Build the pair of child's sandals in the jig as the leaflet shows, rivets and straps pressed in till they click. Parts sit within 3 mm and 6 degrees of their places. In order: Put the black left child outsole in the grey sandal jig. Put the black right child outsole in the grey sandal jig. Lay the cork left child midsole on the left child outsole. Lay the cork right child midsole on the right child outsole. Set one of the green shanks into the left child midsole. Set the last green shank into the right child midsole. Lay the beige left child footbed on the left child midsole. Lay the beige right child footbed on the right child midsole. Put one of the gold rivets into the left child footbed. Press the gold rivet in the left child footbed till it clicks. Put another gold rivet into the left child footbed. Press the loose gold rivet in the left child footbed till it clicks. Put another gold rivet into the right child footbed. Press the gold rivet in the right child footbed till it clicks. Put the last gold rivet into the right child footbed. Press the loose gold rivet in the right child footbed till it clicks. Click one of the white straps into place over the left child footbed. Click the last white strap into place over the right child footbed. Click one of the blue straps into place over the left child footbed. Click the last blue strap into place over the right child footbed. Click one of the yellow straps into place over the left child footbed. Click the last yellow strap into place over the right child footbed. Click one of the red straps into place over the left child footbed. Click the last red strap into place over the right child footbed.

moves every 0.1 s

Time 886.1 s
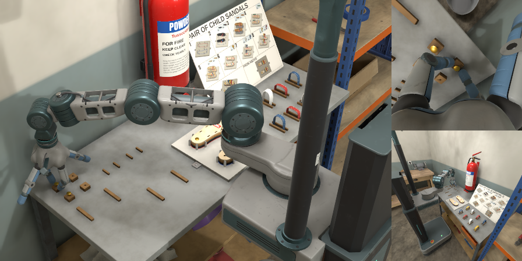C539 R394805563500600500427500568020t500480657i622500640m500519656r378500640e465727559

Rt500504500i502500498m500497501r498500498
Rt500504500
Rt500504500i502500498m500497501
Rt500504500m500496500r499500499
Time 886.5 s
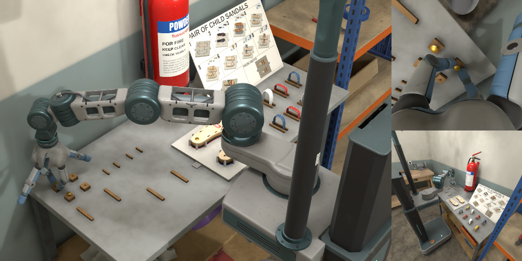C539 R394805563500600500427500568013t500485657i624500638m500516657r376500638e465727559

Rt500504500m500495500
Rt500501500m500499500
Rt500501499i498500502m500497498r502500502
Ri495500504r504500503
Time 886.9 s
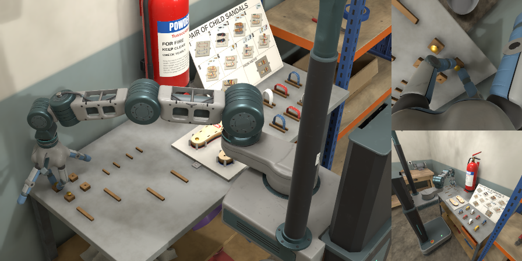C539 R394805563500600500427500568011t500485658i623500639m500515658r377500639e465727559

R500498500t500503499i494500505m500495498r504500504
R500493500r504500503
R500489500i497500503r504500503
R500488500
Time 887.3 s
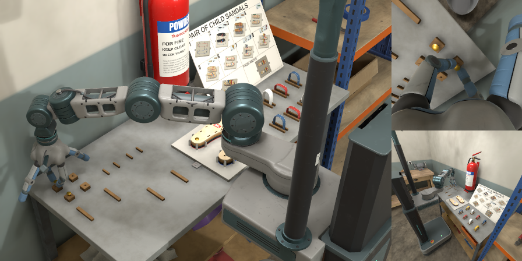C539 R394802563500600500427500568010t500486658i618500643m500515658r382500643e465726559

R501487500
R503485500i500500499r501500501
R513484503i502500498r501500501e513487509
R529487507
